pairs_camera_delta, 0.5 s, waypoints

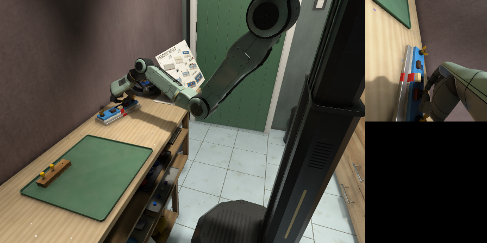R -323 -107 1171, -15 49 86, -95 18 -27, 1, tips 22 41 128, 24 68 131, 8 53 80, -13 50 71. Base. Camera 585, -2 -84 -54

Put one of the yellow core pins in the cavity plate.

position x=-2 y=-1 z=+6 rotation rx=-13.4 ry=+0.6 rz=-0.3 grip=-1 thumb thumb_x=+0 thumb_y=+3 thumb_z=-1 index index_x=+0 index_y=-3 index_z=-1 middle middle_x=+0 middle_y=+0 middle_z=+0 ring ring_x=+0 ring_y=+0 ring_z=+0 | base forward=+0 left=+0 turn_left=+0.0
